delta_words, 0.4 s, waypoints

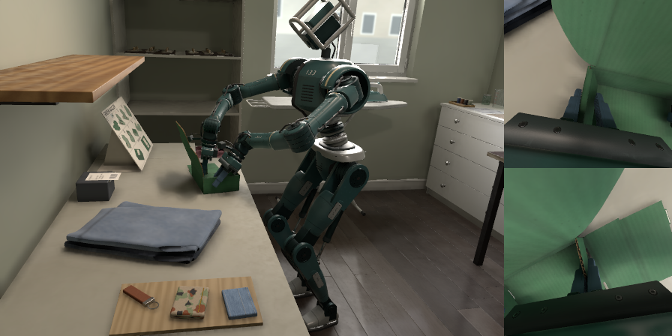R -190 579 1588, -17 99 0, -10 -1 99, 2. L -124 557 1410, -59 77 -25, -35 3 93, 25. Base. Camera 600, 1 33 94, 100 -4 0

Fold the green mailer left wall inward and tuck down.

R right 2 down 3 tipaway 1 close 2 L right 2 down 7 near 7 tipnear 7 tipleft 1 close 11 B500500499
